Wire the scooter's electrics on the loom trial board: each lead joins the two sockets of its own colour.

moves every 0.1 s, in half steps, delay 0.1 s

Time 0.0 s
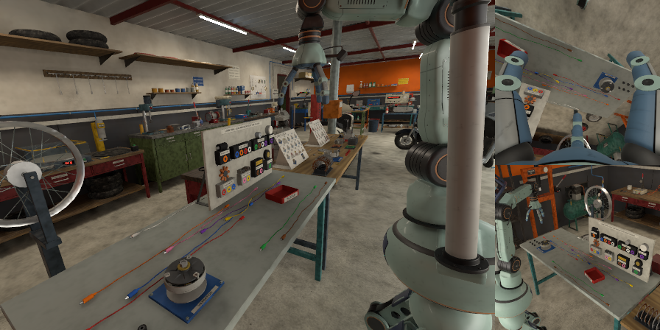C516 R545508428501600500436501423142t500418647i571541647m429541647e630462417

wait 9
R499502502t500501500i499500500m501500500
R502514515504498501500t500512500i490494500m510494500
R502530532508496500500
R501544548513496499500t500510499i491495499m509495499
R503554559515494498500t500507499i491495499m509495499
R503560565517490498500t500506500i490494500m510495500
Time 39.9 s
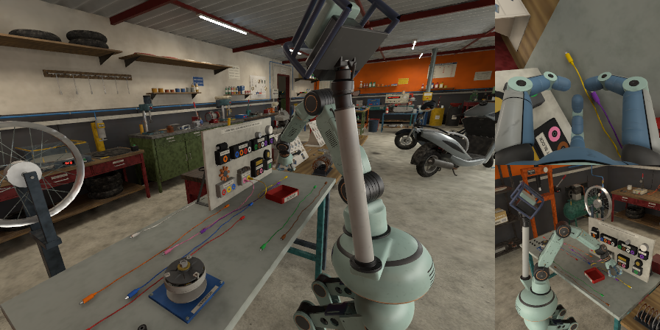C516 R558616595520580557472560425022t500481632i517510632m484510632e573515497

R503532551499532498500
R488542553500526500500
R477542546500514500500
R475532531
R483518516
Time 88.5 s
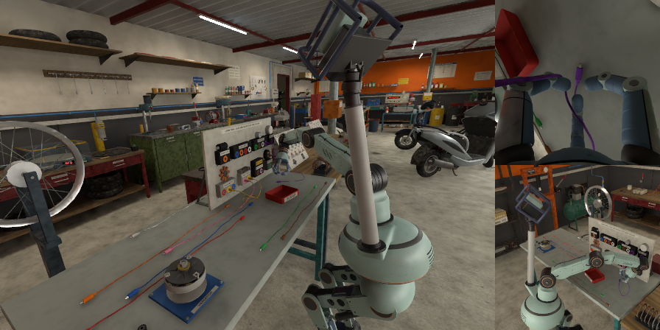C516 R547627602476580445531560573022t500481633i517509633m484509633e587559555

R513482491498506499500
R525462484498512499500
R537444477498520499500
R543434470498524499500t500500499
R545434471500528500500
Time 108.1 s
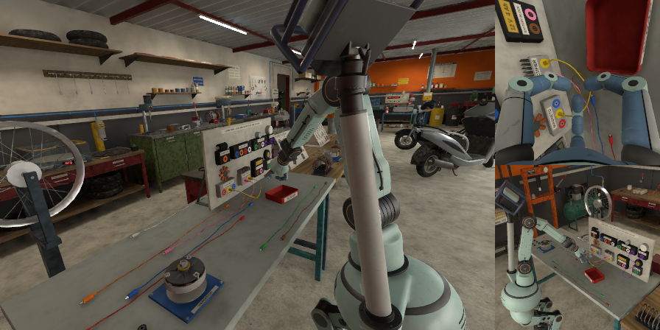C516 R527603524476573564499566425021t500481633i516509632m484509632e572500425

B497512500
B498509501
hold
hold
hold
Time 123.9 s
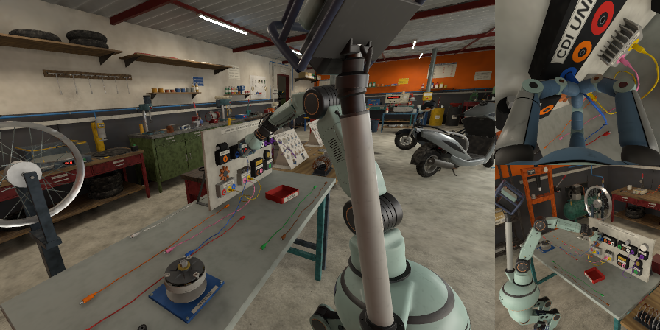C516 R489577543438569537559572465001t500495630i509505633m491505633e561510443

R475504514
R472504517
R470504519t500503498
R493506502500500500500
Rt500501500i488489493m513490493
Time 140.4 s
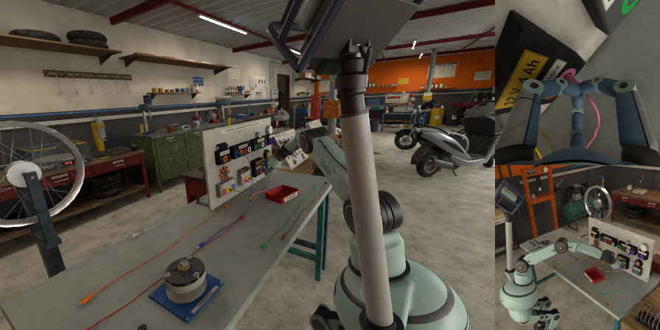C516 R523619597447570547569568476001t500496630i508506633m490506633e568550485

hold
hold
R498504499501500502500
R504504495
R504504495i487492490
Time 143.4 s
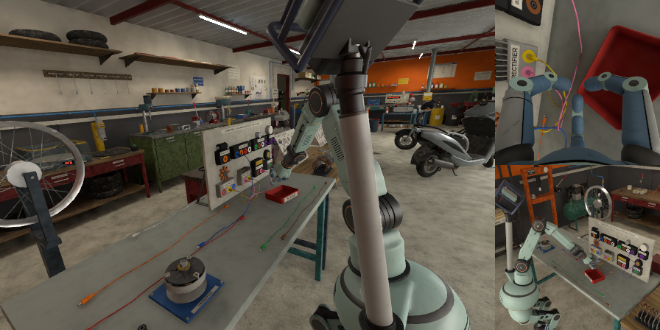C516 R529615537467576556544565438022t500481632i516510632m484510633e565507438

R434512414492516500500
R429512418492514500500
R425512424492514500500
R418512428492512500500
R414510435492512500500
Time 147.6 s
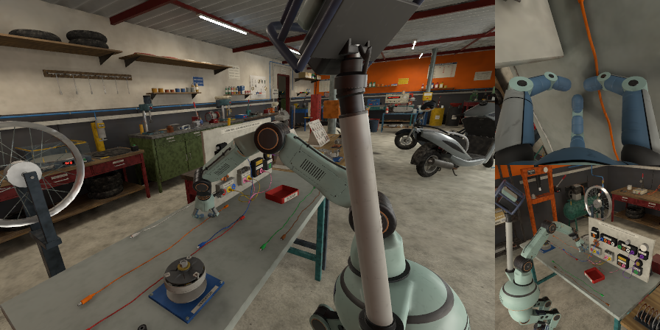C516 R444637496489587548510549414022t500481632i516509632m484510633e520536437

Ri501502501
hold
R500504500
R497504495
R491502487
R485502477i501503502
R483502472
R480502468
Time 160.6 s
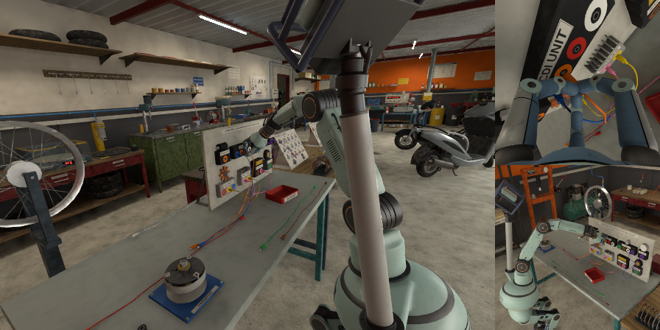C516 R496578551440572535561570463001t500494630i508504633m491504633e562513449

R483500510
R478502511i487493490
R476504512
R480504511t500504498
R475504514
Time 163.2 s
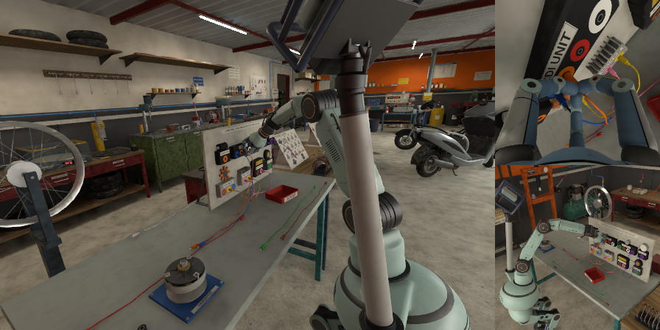C516 R495578552440571535561570463001t500492630i508503633m491503633e562514449

R501500498t500489502i508506499m493506499
R508494494t500489503i509507501m492507501
R517488490t500494502i506504501m495504501
R525478478501498498500t500499501i502502501
R531470456501492496500
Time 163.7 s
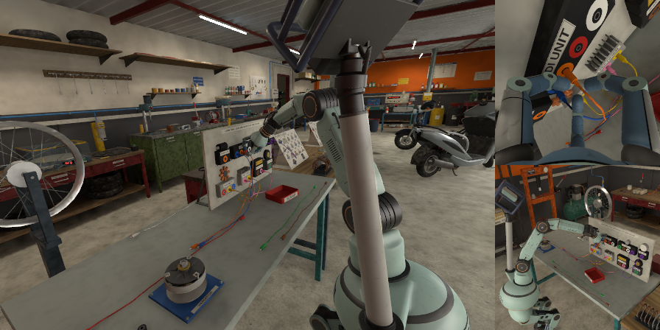C516 R498575549440572535562570463023t500480633i517510632m483510632e563511446

R519470437503486497500t500501500
R495480418504476495500
R473496408503468490500
R463512409503466490500
R457524414500466492500
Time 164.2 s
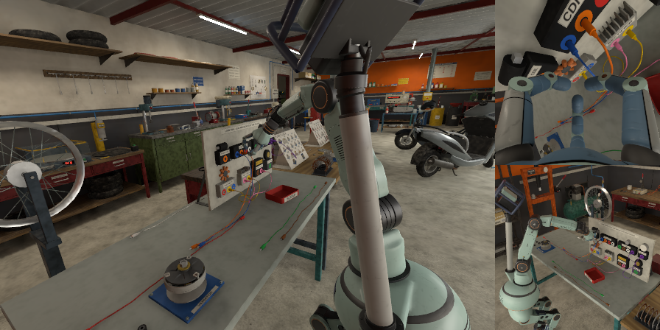C516 R496572527437574523572567481023t500481633i517510633m483510632e566505433

R457532416498464491500
R456536418498464491500
R457540416498464493500
R460540419498464493500
R459542422497464495500
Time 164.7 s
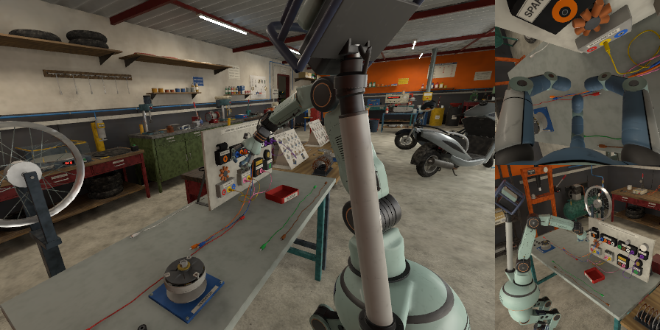C516 R484582503439579502579561506023t500481633i517510633m483510632e565504430

R459546421497464495500
R460544425497464495500
R461544423497464495500
R460546425497464497500
R462546425496464499500
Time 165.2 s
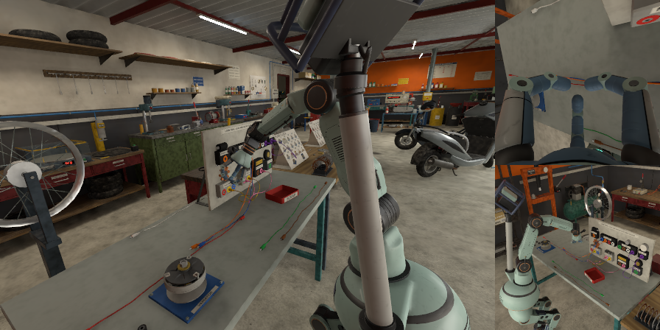C516 R473594480446581480575558532023t500481633i517510633m483510632e559507432

R462546427496464499500
R460550425496464499500
R460550427498464499500
R462552427498464499500
R460558425498464501500
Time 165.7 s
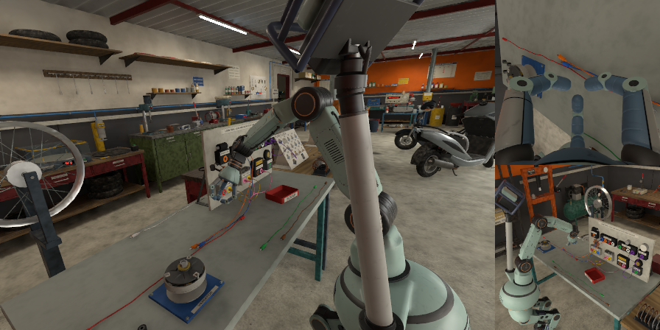C516 R463608459457581461560558554023t500481633i517510633m483510632e548512436

R463562430498468501500
R469564440498474501500
R475564454498480501500
R485556473499490502500
R492540490
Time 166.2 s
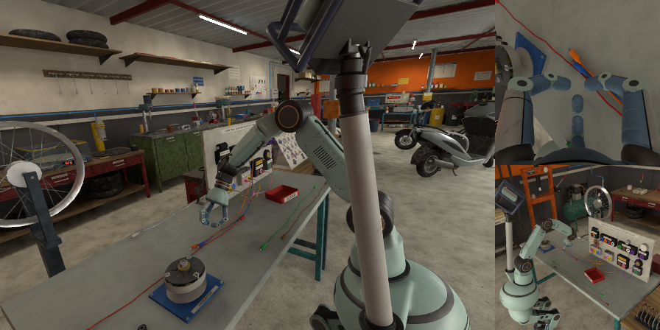C516 R456625445466580451546560565023t500481633i517510633m483510632e536521439

R497520495500500500500
hold
hold
hold
hold
R494512492
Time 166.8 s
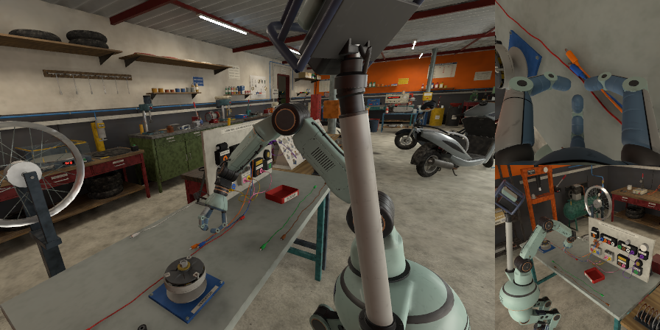C516 R456627444466580451546560565023t500481633i517510633m483510632e535522439

R488522484499498502500
R484526481
R486526484
R492524490
R497522495
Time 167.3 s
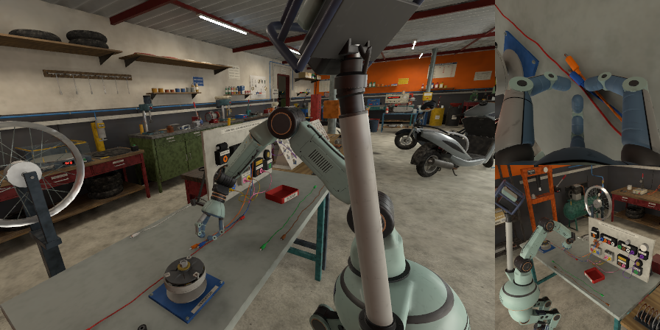C516 R453635440466580450545560566023t500481633i517510633m483510632e531526439

R500516500
R500512500
R500508500
hold
hold
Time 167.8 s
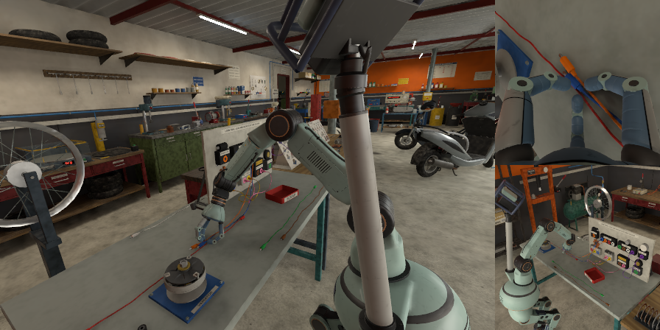C516 R452637440466580450545560566022t500481633i517510633m483509632e530527440

R500502500t500505500i496497500m504498501
hold
R500504500t500505500i495497500
R500504500500502500500t500504500i495497500m505498500
R498504499t500504500i495497500m505498500
R498504499t500505500i495497500m505498500
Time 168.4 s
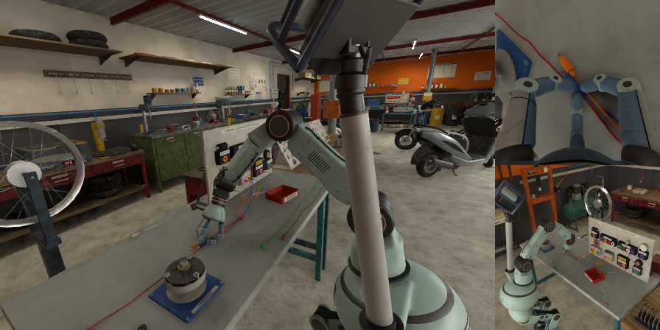C516 R453637440465580451546560565008t500488633i510506633m489505633e530527440

Rt500499500i495497499m505498500
Ri494497498m501500499
R498506499t500502499i496498497m503499498
Rt500506497i492497494m507498495
R500500500t500505498i493497495m507498496
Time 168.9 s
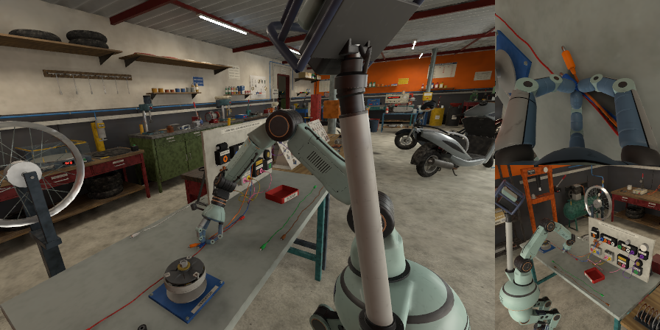C516 R453637440465580451546560565006t500489632i509504634m489505633e530527440

R500496500
R498486499t500502499i493498494
R500476500t500502499i491497493m508497495
R500468500i493498495m506498497
R500462500i493497495m507498496
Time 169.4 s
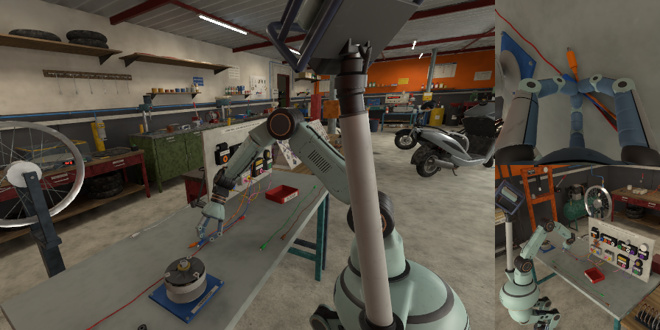C516 R452632440465580451546560565002t500492630i508503633m491503632e532525439

R500476500t500502499i492497494m507497495
R500492500t500502500i493498495m506498496
hold
Rt500502499i492497494m507497495
Rt500503498i490496493m509497494
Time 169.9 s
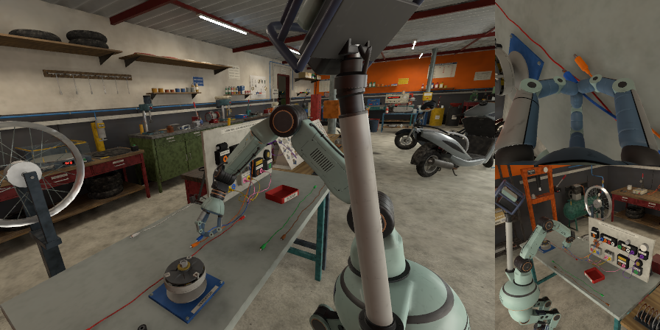C516 R452629440465580451546560565001t500493631i508503633m491503633e533523438

hold
hold
hold
R514498518
R531494538
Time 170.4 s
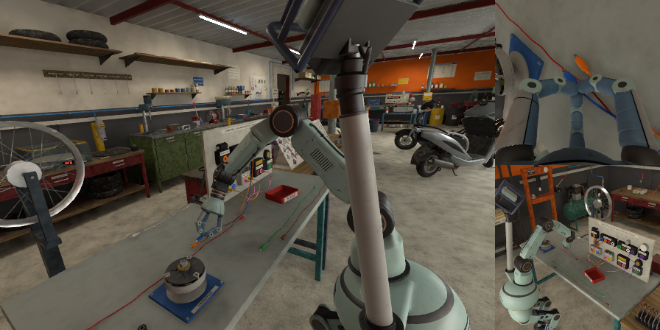C516 R454629443465580451546560565001t500493631i508503633m491503633e534523439

R543482555
R547470563
R538444550499504502500
R531422538499510502500
R534426536498522506500
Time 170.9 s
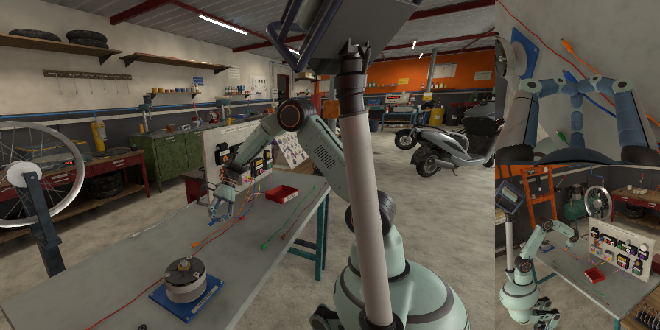C516 R464617455462579452548561563001t500493631i508503633m491503633e543517440

R538444542497532510500t500504498m509496494
R540464544497534510500t500503498
R538478543498534508500
R537486545496536507500
R537492545496536507500t500504498
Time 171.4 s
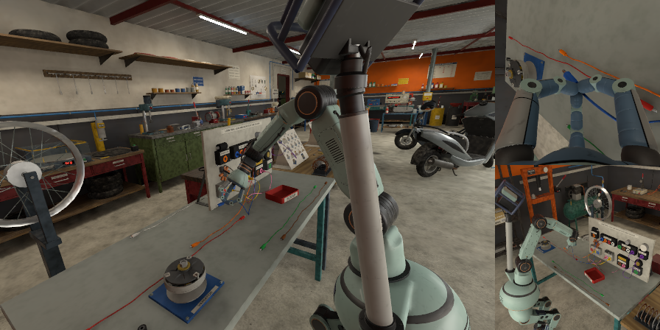C516 R475607469440573467561568541000t500493631i508503633m492503633e556509436

R538496543498534506500
R538496543498534506500
R538498543499534504500t500505497i489495492m510496492
R539500546499536504500t500503498i490496493m509497494
R539502546499536504500t500504497i489495492m510496493
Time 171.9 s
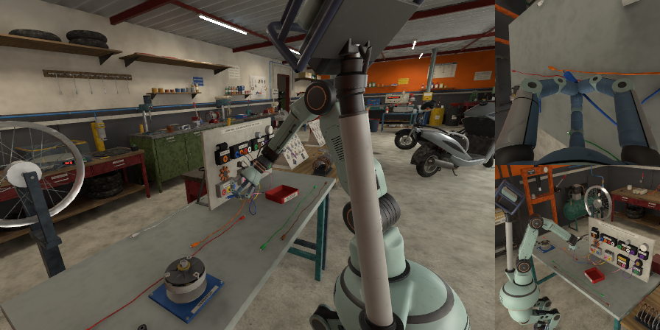C516 R484606481430570486567571521000t500493631i508503633m492503633e562505433

R539504546499534504500t500505497i488494491m511495492
R539504546499534504500t500506496i487494490m512495491
R539504546499536504500t500505497i488494491m511495492
R541506548499536502500t500503498i490495493m509496494
R542510551499536502500t500504497i489495492m510496493
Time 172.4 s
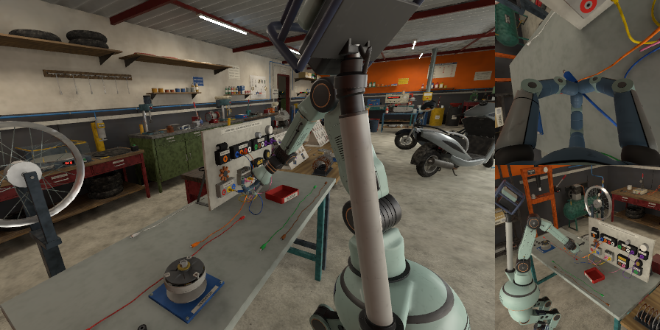C516 R495607494427567509568574497000t500493631i508503633m492503633e566504431

R542514551499536502500t500504498i490496493m509497494
R542518553498536499500
R541528557496536499500i490495492m510496493
R531536560494536498500
R498536568495528496500t500505497i489494491m511495492
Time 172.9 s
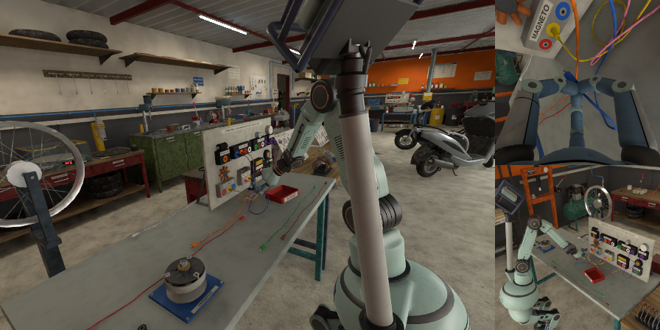C516 R505614510433568530562573473000t500493631i508503633m492503633e565506436

R464532573495520496500t500506496i488494490m512495491
R438522566498512499500i487494490
R430512553500506500500
R437506541502502501500
R450502530
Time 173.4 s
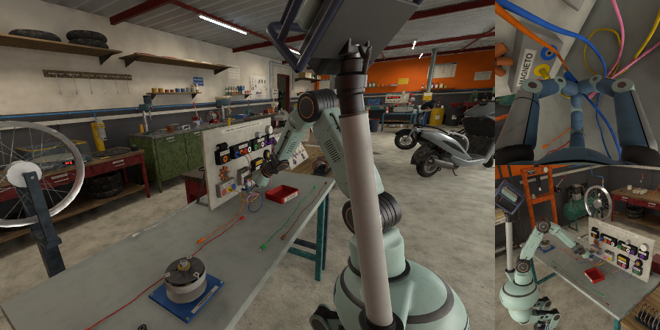C516 R492620526438570535560571465000t500493631i508503633m492503633e557514448

R473500515t500505497i489494491m511495492
Rt500504498i490495493m509496494
hold
hold
hold
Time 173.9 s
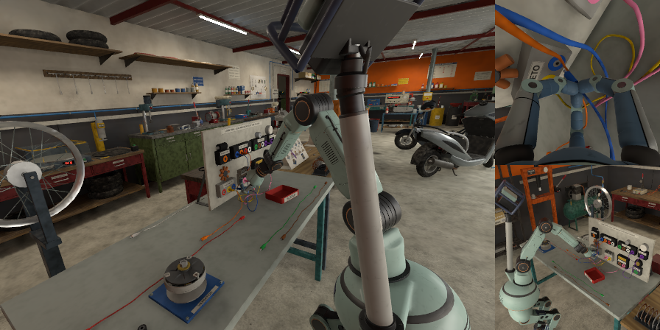C516 R488620528438569536560572465000t500493631i508503634m492503633e555516449

R498500501500502500500
R495498503503504505500
R493498502504506507500
R493498502506508508500
R493496504506508508500
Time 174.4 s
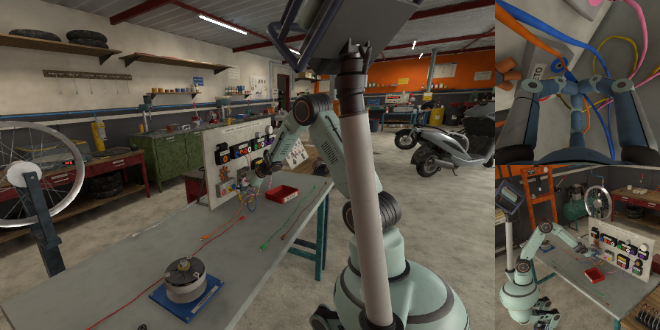C516 R487619529436566541555576465000t500493631i508503634m492503633e555516449

R492498506503506505500
R492500506
R490500506
R490500506
R490498508
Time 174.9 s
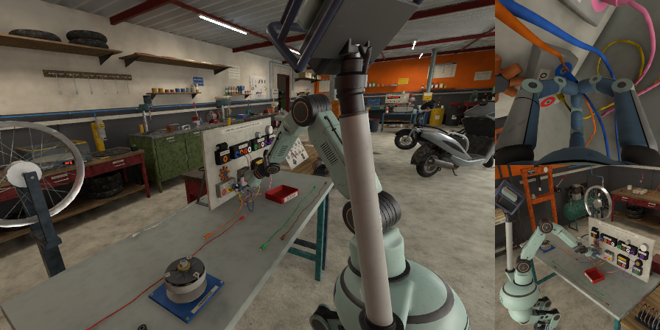C516 R485619530436564543553577464000t500493631i508504634m492503633e554517449

R487498509t500505497i489494492m511495492
R485500508t500505496i488494490m512494491
R483500508t500506496i487493490m513494490
R480500511
R480500513
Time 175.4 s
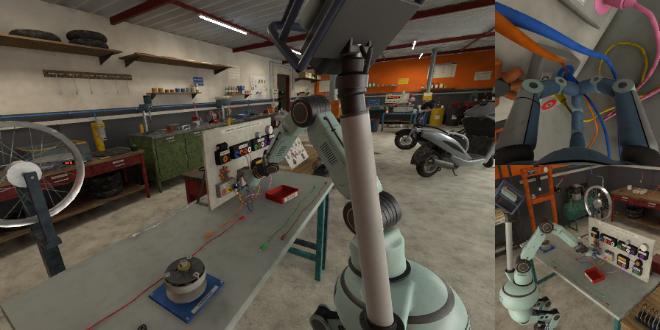C516 R483619532436564543553577464000t500495631i508505633m492505633e553518450

R478498513
R475500514
R473502515
R474502518
R472502519
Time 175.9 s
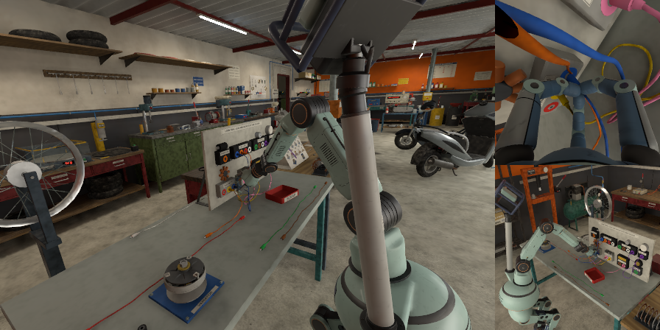C516 R482618532437564543553577464002t500497629i508508632m491508632e552518451

R468502520
R497504503
hold
hold
R490500506500500500500
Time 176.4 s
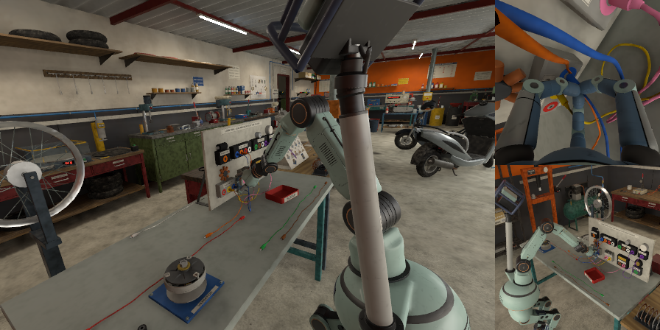C516 R482619532436564543553577464001t500495630i508506633m491507633e553518450

hold
hold
R499502502
R507502498
R505502497
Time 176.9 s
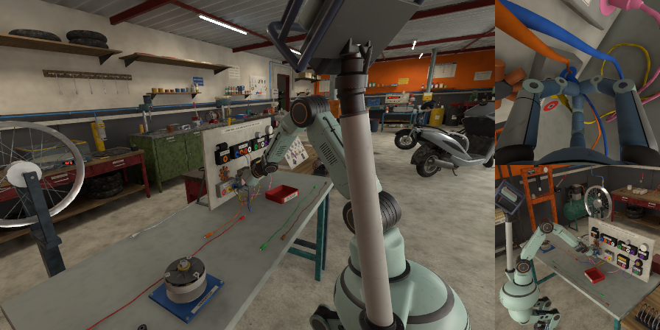C516 R483619532436564543553577464000t500494631i508505634m491505633e553517450

hold
R500500500t500505497m512493491
Rt500503498i489494493m510494493
hold
Ri489494492
Rt500505497i488494491m512494491
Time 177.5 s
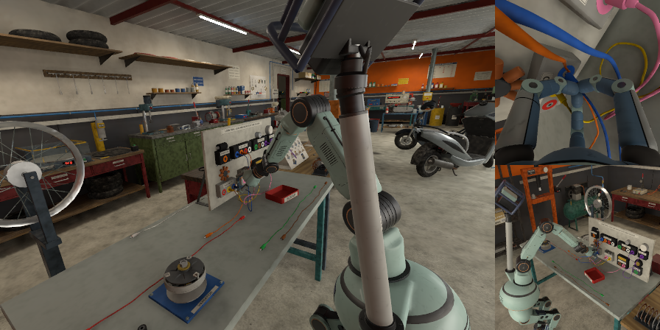C516 R483619531436564543553577464000t500494631i508504634m491504634e553517450

R498500501502498501500t500509494i483491486m516492487
R495502505t500509493i482491484m517491485
R490502506t500511492i481490482m519490483
R485500508t500512491i479488480m521488481
R483500510t500513490i477487478m522487479
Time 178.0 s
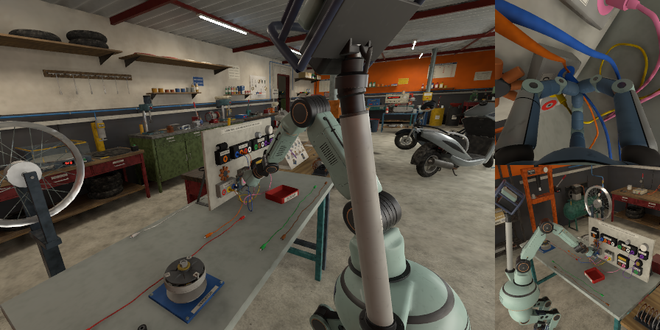C516 R483619532436564543553577465000t500495631i508505634m491505634e553518450

R482500512m522487478
R480500513
R477502516
R472504517
R470504519
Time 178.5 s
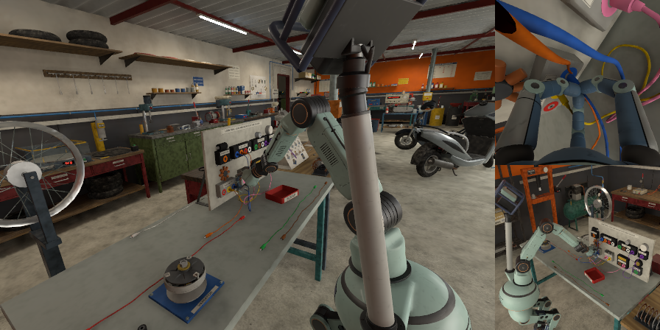C516 R482618532436564543553577465001t500497629i508507633m491507633e552518451

R467504522m523485480
R465504524
R495506503t500509493m523484481
hold
hold
